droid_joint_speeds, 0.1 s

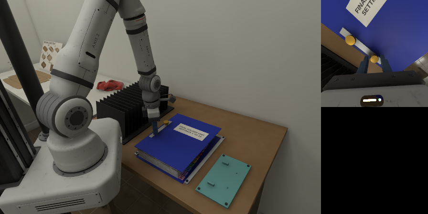R joints -43 33 138 -1 10 -135, 309 235 78, 0 -1 -100, -2 -100 1, 34. Torso joints 583. Base. Camera 275 -510 609, 8 87 -49, 99 -14 -8

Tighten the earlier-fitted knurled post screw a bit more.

[0.00, 0.00, 0.00, 0.00, 0.00, 0.00, 0.69, 0.000, 0.000, 0.000, 0.00]
